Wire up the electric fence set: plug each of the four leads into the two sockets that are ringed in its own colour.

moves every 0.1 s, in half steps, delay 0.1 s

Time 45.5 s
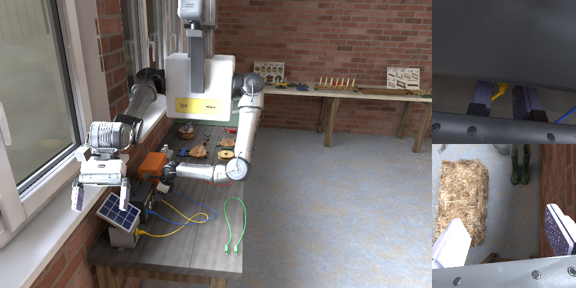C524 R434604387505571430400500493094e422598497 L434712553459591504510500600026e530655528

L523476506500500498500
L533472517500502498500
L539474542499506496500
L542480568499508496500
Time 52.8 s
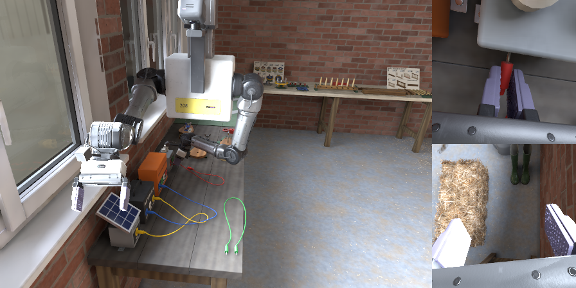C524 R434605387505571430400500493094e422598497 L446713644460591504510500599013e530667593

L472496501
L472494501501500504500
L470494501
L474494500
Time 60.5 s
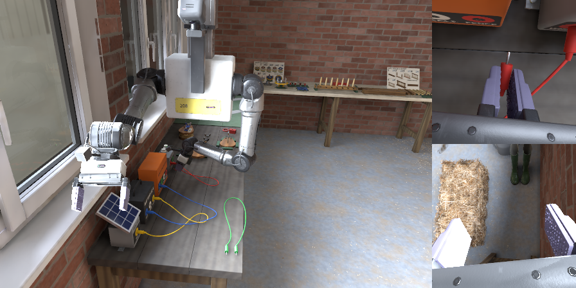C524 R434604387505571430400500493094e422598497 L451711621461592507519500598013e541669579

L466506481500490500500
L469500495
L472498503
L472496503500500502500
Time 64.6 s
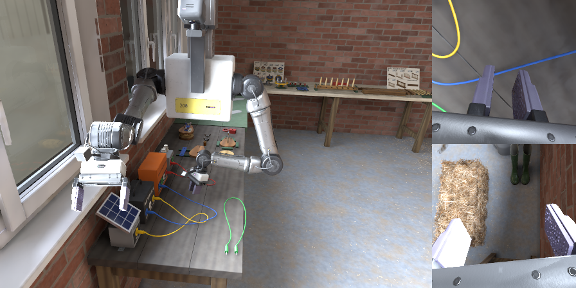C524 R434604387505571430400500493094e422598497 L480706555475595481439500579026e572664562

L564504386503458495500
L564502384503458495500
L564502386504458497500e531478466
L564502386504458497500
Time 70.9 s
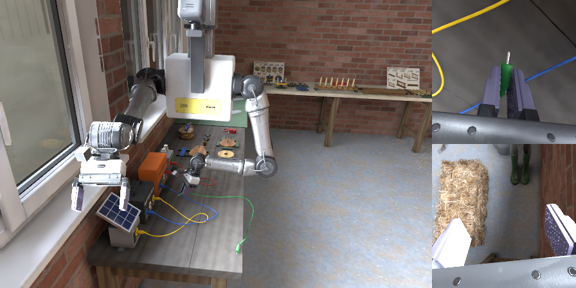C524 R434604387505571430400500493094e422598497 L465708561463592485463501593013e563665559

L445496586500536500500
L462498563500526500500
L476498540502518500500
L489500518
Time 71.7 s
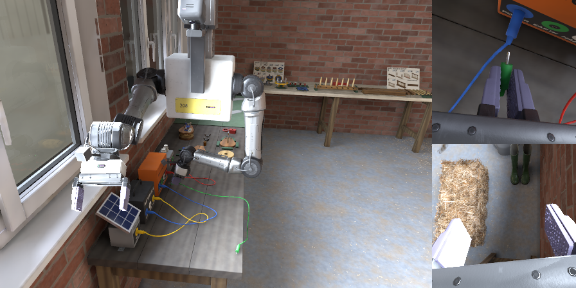C524 R434604387505571430400500493094e422598497 L452707581461592497492500600013e549668562

hold
L500498498
hold
hold
hold
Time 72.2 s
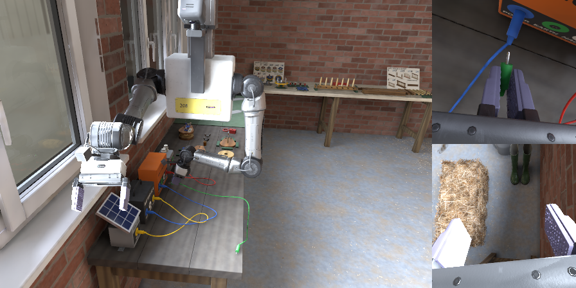C524 R434604387505571430400500493094e422598497 L452707581461592497492500600013e549668562

L495504509500504500500
L491510518498510500500e487500494
L481516534500516500500
L474520541500520500500
L469518544500520500500
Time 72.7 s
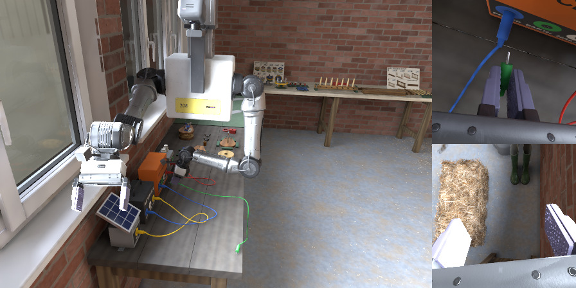C524 R434604387505571430400500493094e422598497 L450709584461592499498500600013e546668562

L466516538500516500500
L467510524500510500500
L470504513
L471498507500502502500
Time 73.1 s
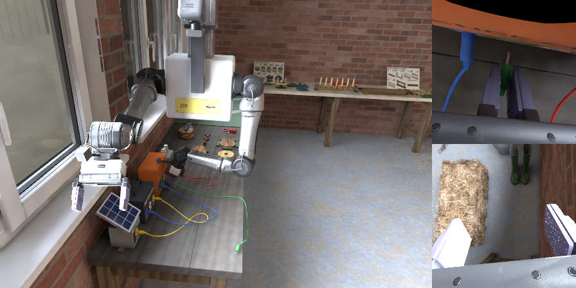C524 R434604388505571430400500493094e422598497 L443713592461592503510501600013e538668564

L470498503
L472496503500500502500
L472494503501500504500
L472494503
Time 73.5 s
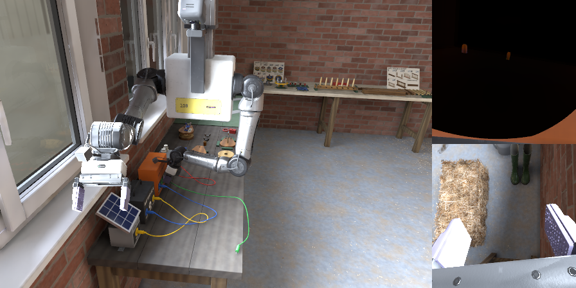C524 R435604387505571430400500493094e422598497 L439713593461592504511501599013e533668565

L472494503
L476494502
hold
hold
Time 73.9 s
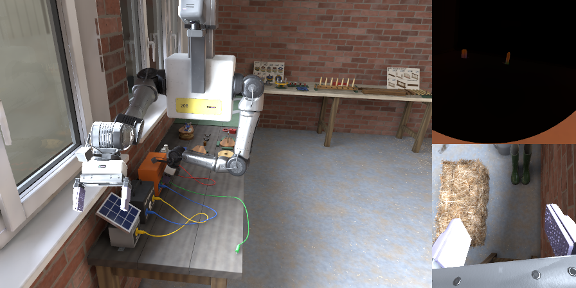C524 R435605387505571430400500493094e422598497 L437712593462592504511501599013e532668565

L486496502
L496498501
L500498500501500504500
L504500499
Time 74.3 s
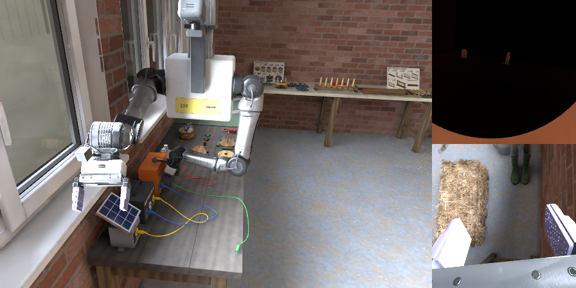C524 R434604387505571430400500493094e422598497 L437712593460592504511501599013e533668565

hold
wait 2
L504500499500500498513
hold
hold
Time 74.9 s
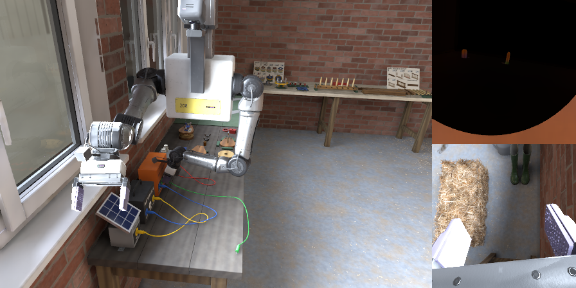C524 R434604388505571430400500493094e422598497 L437712593460592504511500599013e533668565

hold
hold
L500500500
L504496499
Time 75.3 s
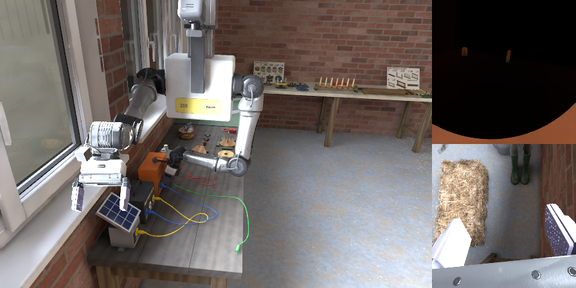C524 R434604387505571430400500493094e422598497 L438712593461592504511501599026e534668565

L510490498e509500490
L519482495500498500500e518500487
L532474487500494500500
L550472469500490498500
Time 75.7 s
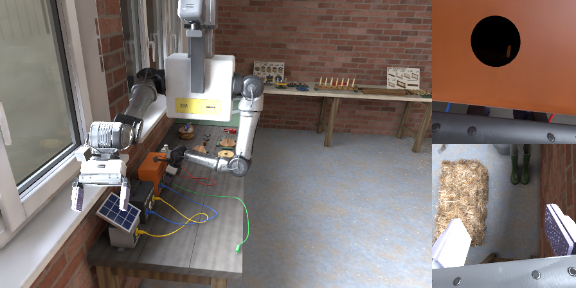C524 R434604387505571430400500493094e422598497 L440710592460592504510500599026e535668564

L564476447500482498500
L574484423501474496500
L582494407501468494500
L585502399501464494500e588484471
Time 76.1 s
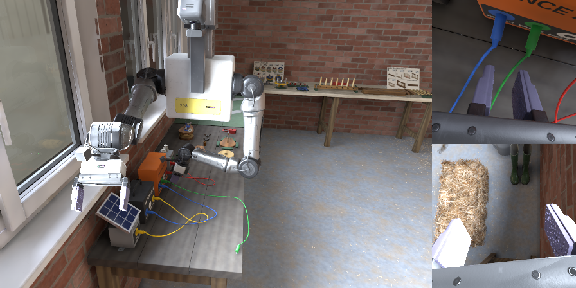C524 R434604388505571430400500493094e422598497 L452705582462592499498500600026e548668560

L586504396499462494500e586478471
L586502395501462494500e583476474
L586502396501462494500e580474479
L586504396501462494500
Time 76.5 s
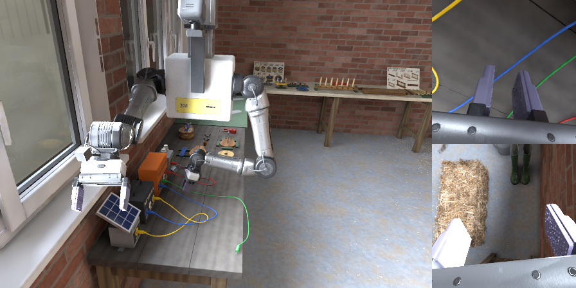C524 R434604387505571430400500493094e422598497 L470706561467594491472500596026e566664555

L586504396501462496500
L586502395503462495500
L586502396503462495500
L586502396503464495500
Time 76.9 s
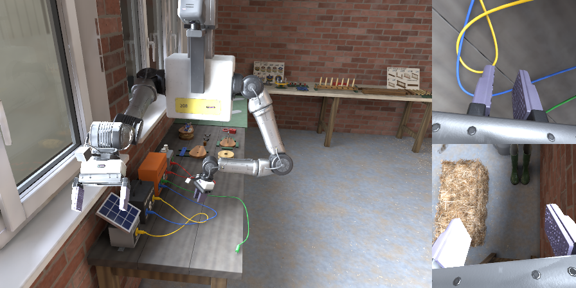C524 R434604388505571430400500493094e422598497 L488706540474595484447500585026e581657551

L587504398503464495500e553460477
L586504396503462495500e547460476
L586502396503462495500e541464479
L585502399503462495500e535466480
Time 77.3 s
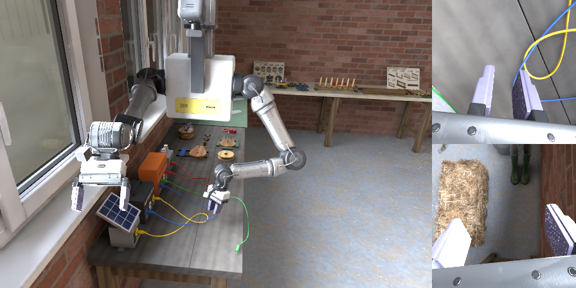C524 R434604387505571430400500493094e422598497 L506707518482596481427499568026e592649547

L587502398503462495500
L581502403506464497500
L573502415504470497500
L558502434504476497500
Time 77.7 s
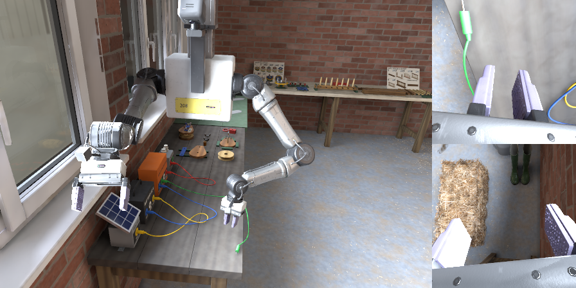C524 R434604387505571430400500493094e422598497 L523707498489597480411500546026e599643543

L539500455502482498500
L520500474502490500500
L507500491500496500500
hold
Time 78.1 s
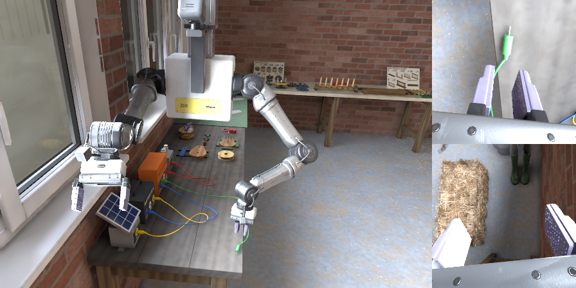C524 R434604387505571430400500493094e422598497 L532707487493598481406500534026e600640540

L500500502
hold
hold
L498508498496500501500
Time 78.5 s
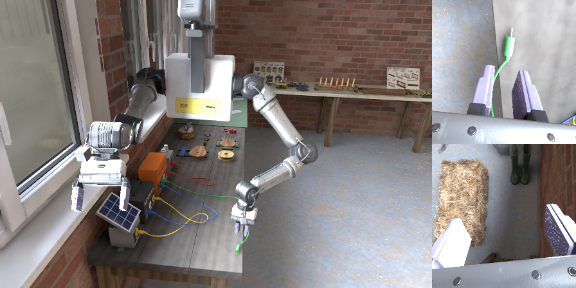C524 R434604387505571430400500493094e422598497 L532707487493598481406500534026e600640541

L493518495492498503500
L490534489487496504500
L487546482481494507500
L487552482479496508500
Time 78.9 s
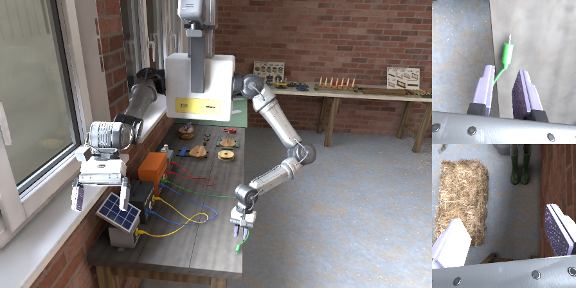C524 R434604387505571430400500493094e422598497 L531712485491596474405500532026e599642542

L489550486481496505500
L494540491487496504500
L495528495
L500518498
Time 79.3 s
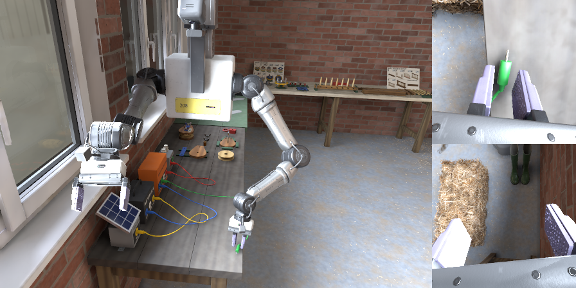C524 R434604388505571430400500493094e422598497 L529721483488592463404500529026e595647546

L500510498
L500504500
L500502500500500500474
hold
hold
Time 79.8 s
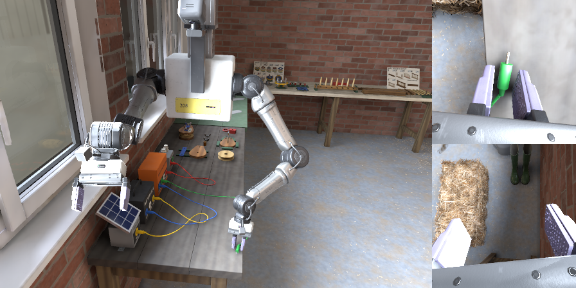C524 R434604387505571430400500493094e422598497 L529723483489592463404500529026e593648546

hold
hold
hold
hold
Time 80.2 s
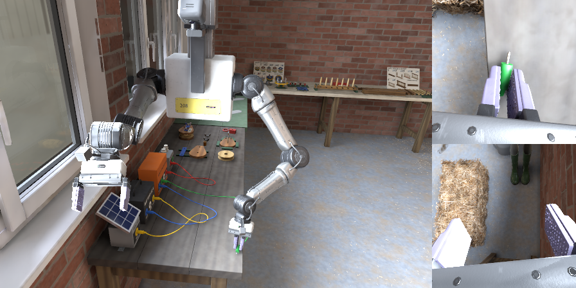C524 R434604387505571430400500493094e422598497 L529723482489592463404500529013e593648546

hold
L498494500
L498484500
L499468504
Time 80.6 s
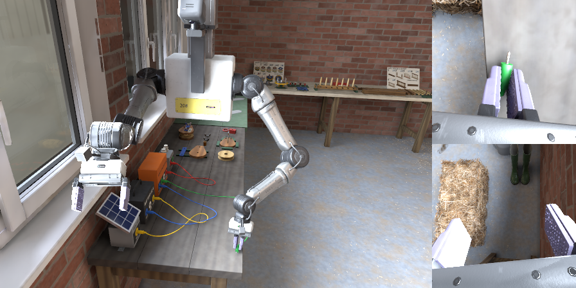C524 R434604388505571430400500493094e422598497 L529722483488592463404500529012e594648546

L498456511498502500500
L488452528498508500500e523484504
L478458550500512500500e522488509
L464472579500516500500e516498522
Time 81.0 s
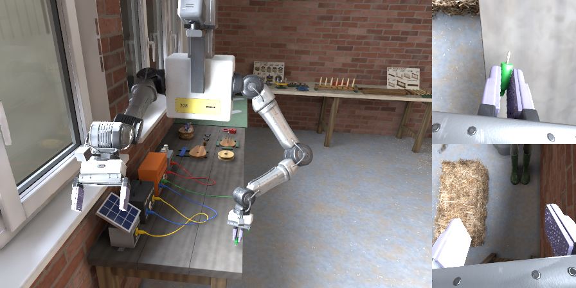C524 R434604387505571430400500493094e422598497 L527714487487592462405500532012e597646547

L456488601500520500500e508506533
L450496612500524500500
L448498616500526500500
L446498616500524500500
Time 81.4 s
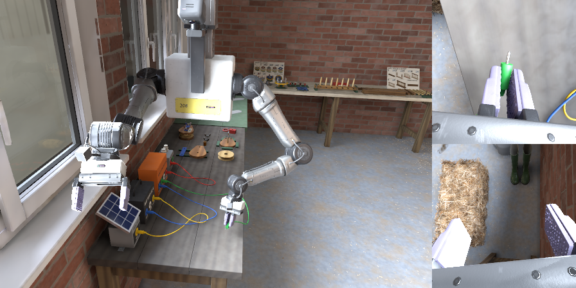C524 R434604388505571430400500493094e422598497 L518711507482592465411500546012e599646553

L447498618500524500500
L448498616502524500500
L448496616502526500500e484518537
L450496616500526500500e480520538
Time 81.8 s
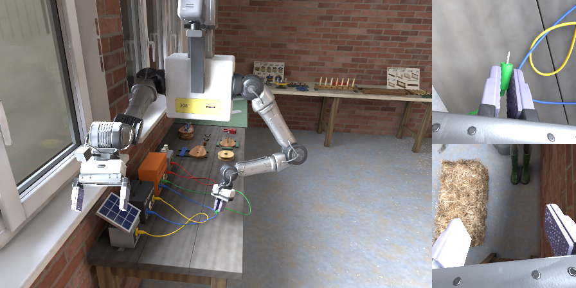C524 R434604388505571430400500493094e422598497 L507710531476592469420500561012e597650562

L449498618500526500500e477522542
L449498618500524500500e471524545
L449498618500524502500
L448498616502524502500
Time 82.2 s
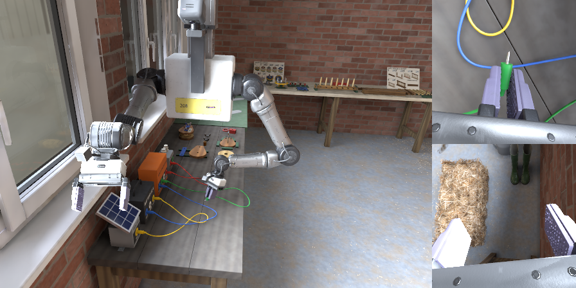C524 R434604388505571430400500493094e422598497 L497710555471592473433501574012e592655571

L448498616502524500500
L448496616500524500500e457520546
L451496618500526500500e457518544
L451498618500526500500e453516546
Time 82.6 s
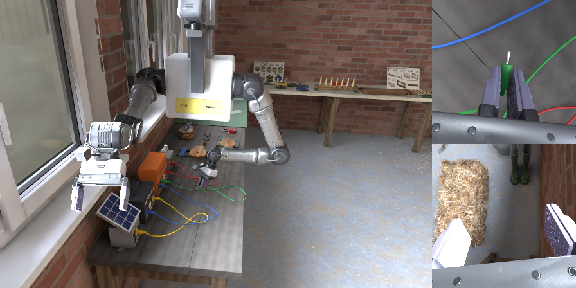C524 R434604388505571430400500493094e422598497 L486709579467592479447500585012e584659581

L451498618500524500500e450514551
L449496618502524500500e448512551
L451496618502526500500e445510550
L450498616500526500500e443508550
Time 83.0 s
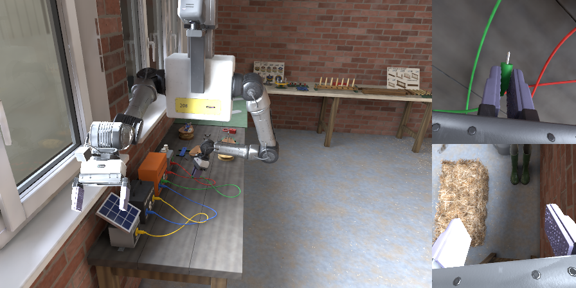C524 R434604388505571430400500493094e422598497 L476708604464592485462500593012e574662591

L450498616500524500500e441504550
L449496618502524500500e437502551
L450496616502524500500e437498549
L455496605500522502500e441496546
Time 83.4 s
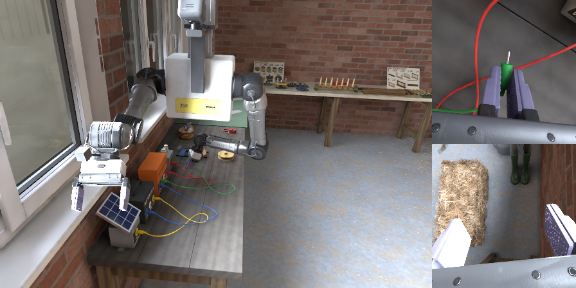C524 R434604387505571430400500493094e422598497 L466708628462592492479500598012e562663602

L462496589500520502500e450494539
L474498563500514500500e462494529
L485498541502508500500
L493500519502504500500
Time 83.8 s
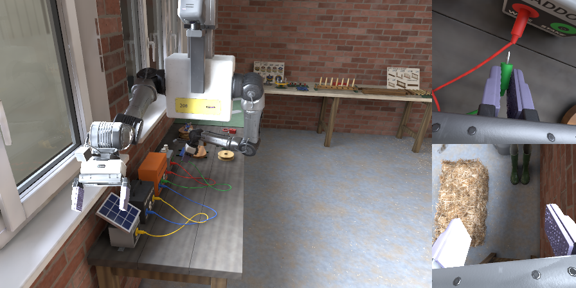C524 R434604388505571430400500493094e422598497 L458708644461592496491500600012e551662610

hold
hold
hold
L497504507498504500500
L491510518498508500500
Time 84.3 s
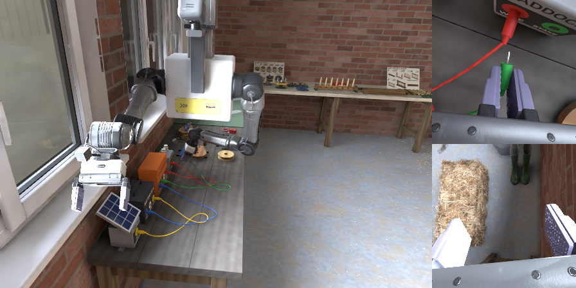C524 R434604387505571430400500493094e422598497 L458708646460592498493499600012e550662611

L481514534500514500500
L475518543500520498500
L468518542500520498500
L467516536500516500500
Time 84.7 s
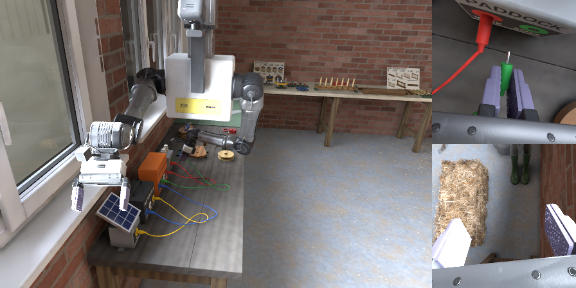C524 R434604388505571430400500493094e422598497 L454711653461592501504501600012e544661613

L469510523500510500500
L470504513
L470500505
L470498501500500502500e471498497
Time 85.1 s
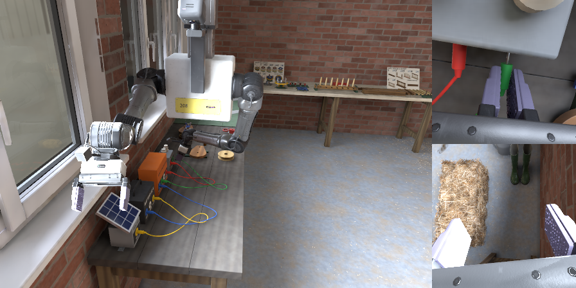C524 R434604387505571430400500493094e422598497 L447713657461592503510501599012e536660615

L471496499501500504500
L471494499
L471494499
L471494499
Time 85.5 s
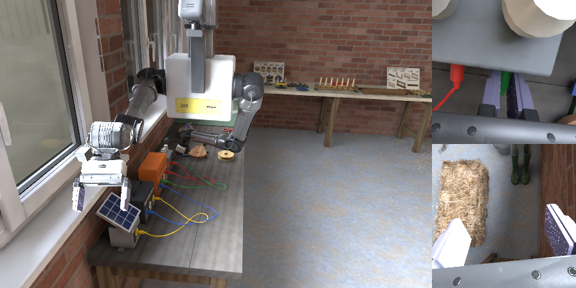C524 R435605387505571430400500493094e422598497 L444713658462592504511500599012e532660615

hold
hold
hold
L486496498
L493498497
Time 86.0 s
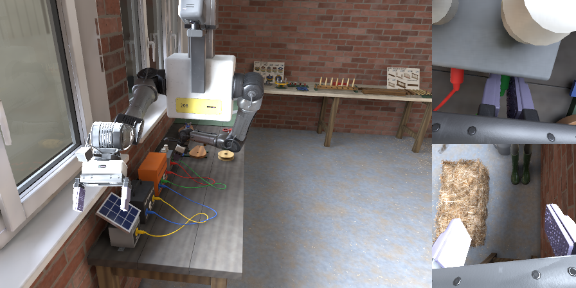C524 R435605387505571430400500493094e422598497 L444713658462593504511500599012e531659615

L500500498501500504500
L504500497
hold
hold
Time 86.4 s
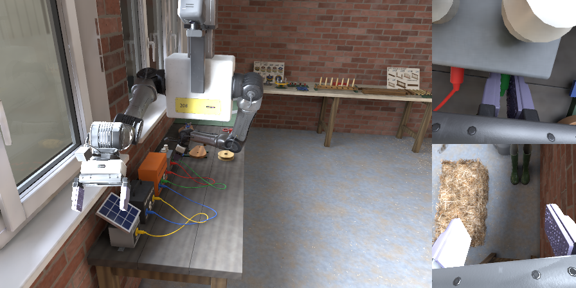C524 R434604388505571430400500493094e422598497 L444713658461592504511500599012e533660615

hold
L504502497500498498514
hold
hold
L504502497498500500500
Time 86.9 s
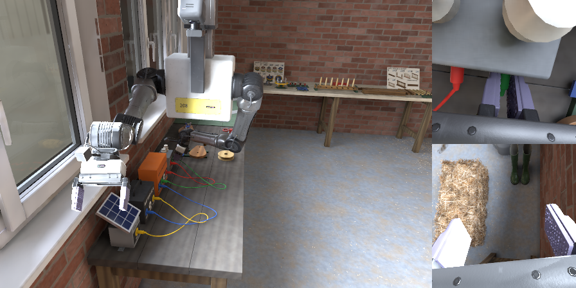C524 R434604388505571430400500493094e422598497 L444712658461592504510500599012e533660615

L502500500
hold
L502496502
L508490499
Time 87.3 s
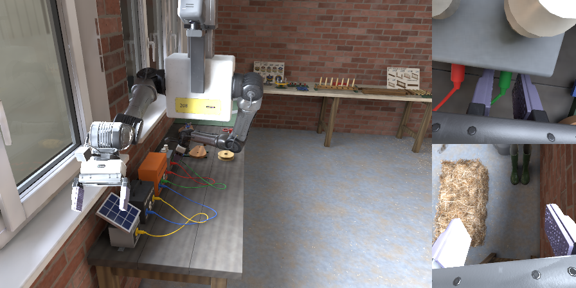C524 R434604388505571430400500493094e422598497 L445713657460592503510501599026e533660615

L516480499500500500506
L528470497
L542458497500500500520
L554446495
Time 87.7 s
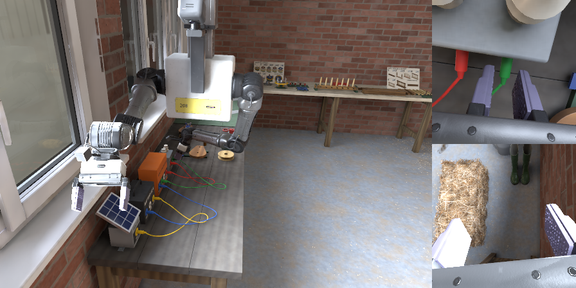C524 R434604387505571430400500493094e422598497 L448709657460592503510501599026e537660615

L566436493500500500530e564502493
L574430492e570500492
L576432492e570496494
L570440492
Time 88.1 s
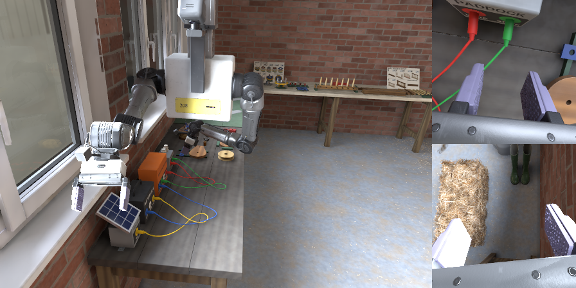C524 R434604387505571430400500493094e422598497 L461696656460592504510501599053e550660614

L554454495
L536468496
L520482499
hold
